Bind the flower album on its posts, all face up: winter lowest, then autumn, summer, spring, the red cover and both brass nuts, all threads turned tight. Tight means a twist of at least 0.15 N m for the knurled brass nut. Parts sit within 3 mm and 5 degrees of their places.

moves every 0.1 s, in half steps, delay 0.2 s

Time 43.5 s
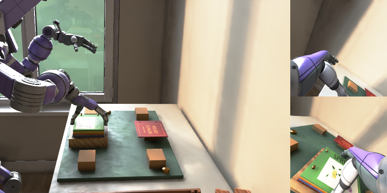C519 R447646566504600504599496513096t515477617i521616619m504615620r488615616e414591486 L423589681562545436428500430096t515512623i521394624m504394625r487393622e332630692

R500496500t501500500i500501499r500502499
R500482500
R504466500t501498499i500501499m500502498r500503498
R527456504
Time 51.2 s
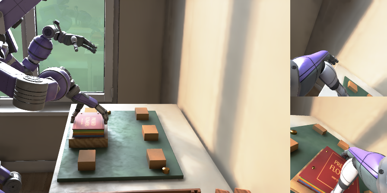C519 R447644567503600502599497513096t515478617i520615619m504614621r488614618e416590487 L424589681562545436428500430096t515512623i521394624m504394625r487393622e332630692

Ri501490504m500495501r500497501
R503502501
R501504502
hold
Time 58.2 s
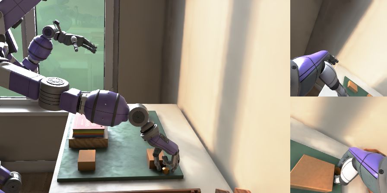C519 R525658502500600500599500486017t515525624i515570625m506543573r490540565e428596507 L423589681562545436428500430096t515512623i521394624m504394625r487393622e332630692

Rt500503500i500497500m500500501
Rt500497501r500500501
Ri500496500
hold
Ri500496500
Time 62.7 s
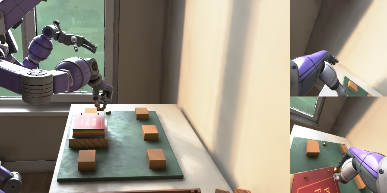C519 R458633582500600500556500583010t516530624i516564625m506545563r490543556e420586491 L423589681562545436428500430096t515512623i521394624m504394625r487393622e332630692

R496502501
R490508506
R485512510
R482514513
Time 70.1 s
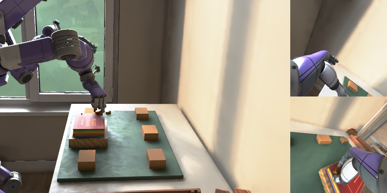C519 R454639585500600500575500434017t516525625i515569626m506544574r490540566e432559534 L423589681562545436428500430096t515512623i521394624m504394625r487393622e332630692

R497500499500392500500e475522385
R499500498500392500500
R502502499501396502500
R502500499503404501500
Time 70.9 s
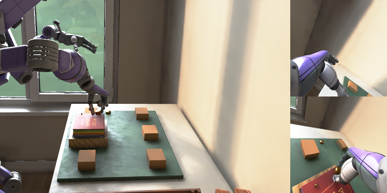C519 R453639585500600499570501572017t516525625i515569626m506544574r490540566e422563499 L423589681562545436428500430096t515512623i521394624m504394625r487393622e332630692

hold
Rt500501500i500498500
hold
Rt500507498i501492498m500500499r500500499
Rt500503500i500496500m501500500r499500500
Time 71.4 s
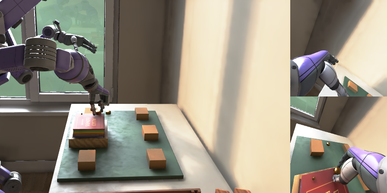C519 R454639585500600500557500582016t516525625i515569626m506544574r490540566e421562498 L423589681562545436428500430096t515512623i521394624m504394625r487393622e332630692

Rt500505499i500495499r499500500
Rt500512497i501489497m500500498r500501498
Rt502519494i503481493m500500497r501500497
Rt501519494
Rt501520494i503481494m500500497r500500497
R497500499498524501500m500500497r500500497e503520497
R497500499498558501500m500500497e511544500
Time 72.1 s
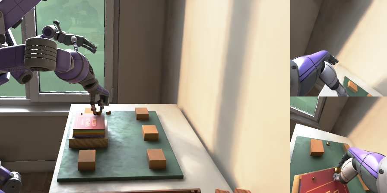C519 R454639585500600500557500582009t516530624i516564625m507544571r490540563e421562498 L423589681562545436428500430096t515512623i521394624m504394625r487393622e332630692

R500500500500582500500t502517495i502482494m500500497r500500497
R502500499502600499500t504514496i502484495m500500497
R503500501501606497500t503512496i501486495m500500497r500501497
R501500502499608498500t503511497i501488496m500500497
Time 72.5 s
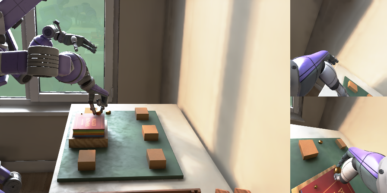C519 R453639585499600499582501557008t514531624i516564625m507544568r490540560e424568499 L423589681562545436428500430096t515512623i521394624m504394625r487393622e332630692

R500500500498606501500t503510497m500500497e535492602
R500500500498610501500t503511497m500501498r500501499e528486607
R498500501498610501500t502512497
R498500501498608501500i502487496m500501499r499501499e512492592
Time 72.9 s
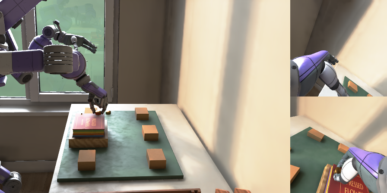C519 R454639585500600501598500482009t515530624i516564625m507544564r490541557e431568517 L424589681562545436428500430096t515512623i521394624m504394625r487393622e332630692

R498500501498608501500t502513496r499501499e502474589
R498500501500608500500e498480574
R498498501500606500500
R500498500500606500500i502486495
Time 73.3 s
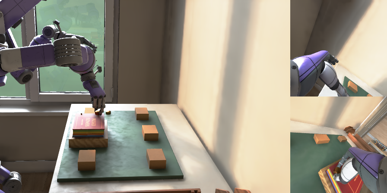C519 R454639585500600500554500416010t515530624i516564625m507545563r490543556e434565537 L424589681562545436428500430096t515512623i521394624m504394625r487393622e332630691

R500500500500606500500t502514496
R500500500500608500500i502485495
R500500500500606500500t502515495i502484495
R500500500500606500500t502516495i502483494
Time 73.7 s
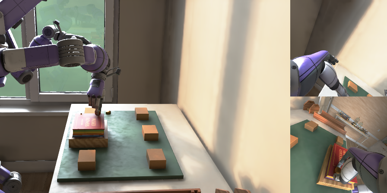C519 R454639585500600500477500403010t516530624i516564625m507545562r489543556e434569545 L424589681562545436428500430096t515512623i521394624m504394625r487393622e332630692

R500500500500606500500
R500498500500606500500
R501498502500606500500i503483495
R501500502500606500500e497502430
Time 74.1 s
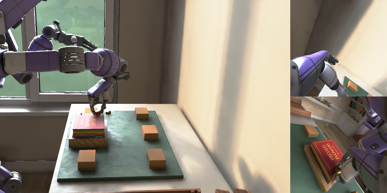C519 R454639584500600500414500449009t516530624i515564625m507545562r489543556e435575542 L424589681562545436428500430096t515512623i521394624m504394625r487393622e332630692

R500500500500608500500
R500500500500606500500t500515496i502484495
R500500500502606499500
R500500500502606499500t500514496i501485495e471482406
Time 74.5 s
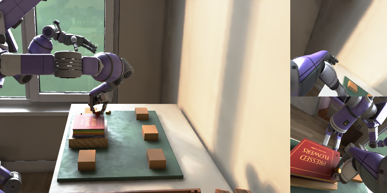C519 R454639585500600499404500526009t517530624i516564625m507545562r489543556e434576527 L423589681562545436428500430096t515512623i521394624m504394625r487393622e332630692

R502500499502610499500t500513496i501486495
R503500501500610500500i501487496
R501498502503594501500t500508498i501491498
R501498502504554500500t501502500i501498500
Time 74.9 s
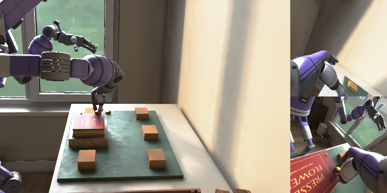C519 R453639584501600499451501587010t516530624i516564625m507545562r489543556e428573507 L423589681562545436428499430096t515512623i521394624m504394625r487393622e332630692

Rt501500500i501501500
R501500502500502500500t501499500i501502500
R500500500t501499500i500502500
Rt500499500i499502500
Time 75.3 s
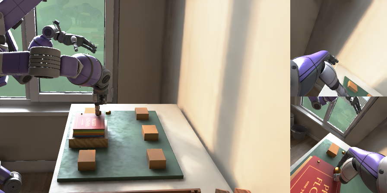C519 R454639585500600501494499600012t516528624i516565625m507545562r489543556e424568499 L423589681562545436428500430096t515512623i521394624m504394625r487393622e332630692

hold
Ri500501500
R500500500500486500500
R500502500498448501500
R502502499498412501500t500499500m500499505r500498504
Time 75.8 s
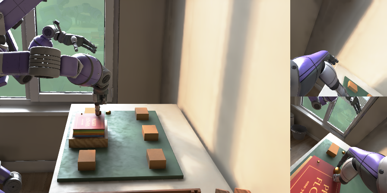C519 R453639585500600500492500600015t516527624i516567625m507545562r489543556e424568499 L423589681562545436428500430096t515512623i521394624m504394625r487393622e332630692

R501500502500394500500t499498500i499501500m500498507r500499505e537526574
R501500502500390500500m500498508r501499505
R500500500500392500500m500500506r501499506
R498502501500392500500m500500502
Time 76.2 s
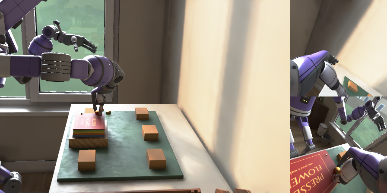C519 R454639585500600500434500575015t516526624i516568625m507543568r489542559e430574509 L424589681562545436428500430096t515512623i521394624m504394625r487393622e332630692

R500500500500390500500m500500502r500499504
R500500500497390499500m499500502e510494593
R500500500497394499500
R501500502497394499500m500501502r500500501e499482571
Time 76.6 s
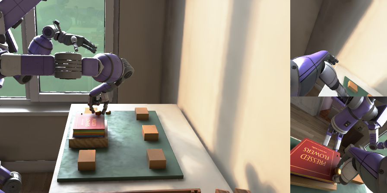C519 R454639585499600502400499504016t516525624i515569625m507543572r490540565e435577529 L424589681562545436428500430096t515512623i521394624m504394625r487393622e332630692

R502500499499392498500e496468557
R502498499499390496500e494460541
R500500500499392498500e492456529
R500502500497392499500
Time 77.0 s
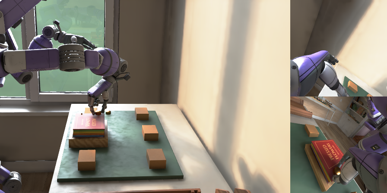C519 R454639585499600501427500432016t516525624i515569625m507544574r490540566e435573544 L424589681562545436428500430096t515512623i521394624m504394625r487393622e332629691

R502498499499394498500
R499500498500390500500e494464483
R500498500500394500500
R500498500500392500500
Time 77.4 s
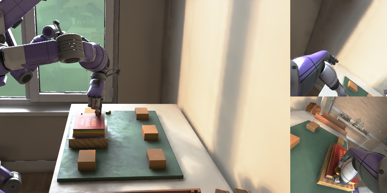C519 R454639585500600500499500400016t516525624i515569625m507544574r490540566e433565546 L423589681562545436428500430096t515512623i521394624m504394625r487393622e332630691

R500500500501394502500
R500500500500394500500
R500500500500394500500
R498500501500392500500e488506406
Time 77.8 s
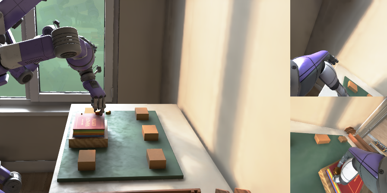C519 R454639585500600500571500430016t516525624i515569625m507544574r490540566e432558537 L423589681562545436428500430096t515512623i521394624m504394625r487393622e332630692

R500500500500394500500e484524391
R499502498501392502500
R499502498503394501500e467538391
R502498499502396499500e464538400
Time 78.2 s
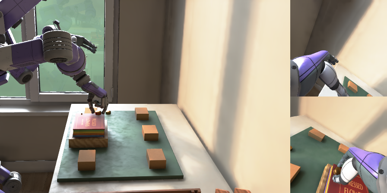C519 R454639585500600499600500503016t516525624i515569625m507544574r490540566e429559518 L423589681562545436428500430096t515512623i521394624m504394625r487393622e332630692

R503500497502406499500
R504502499501416502500
R504500500501440502500
R504498500502470499500
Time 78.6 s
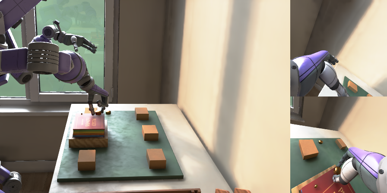C519 R453640584500600499572501569016t516525624i515569625m507544574r490540566e423565499 L423589681562545436428500430096t515512623i521394624m504394625r487393622e332630692

hold
hold
R500500500
Rt499505500i500495500
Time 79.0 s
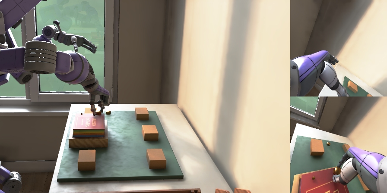C519 R454639585500600500556500583016t516525624i515569625m507544574r490540566e421564497 L423589681562545436428500430096t515512623i521394624m504394625r487393622e332630692

hold
Rt500502500i500497500
Rt501506498i501494498m500500499r500500499
Rt501513496i502487496m500500497r500500497
Rt502518495i503483495
Rt502519494i503482494m500500497r500500497
Rm500500497r500500497
R498500501500518500500m500500497e503510501
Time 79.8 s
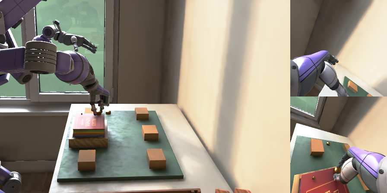C519 R454639585500600500557500582009t515530624i516564625m507544571r490540563e421564497 L424589681562545436428500430096t515512623i521394624m504394625r487393622e332630692

R498500501500552500500t502516495i502484494m500500497r500500497e508536499
R500500500500580500500t502515496i502485495m500500497r500501497
R502500499500596500500t503512497i501487496m500500497
R503500501500606500500t502514496i501485495m500500497r500501497
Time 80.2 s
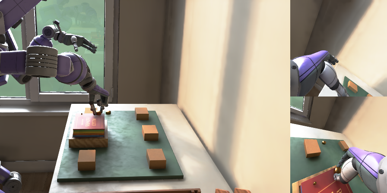C519 R453640585499600500575501566009t514530624i516564625m507544568r490540560e422567497 L423589681562545436428500430096t515512623i521394624m504394625r487393622e332630692

R500500500499610498500m500500497
R500500500499608498500t503514496i502486496r500501498e537494602
R500500500500610500500m500501498e529488604
R500500500498610501500
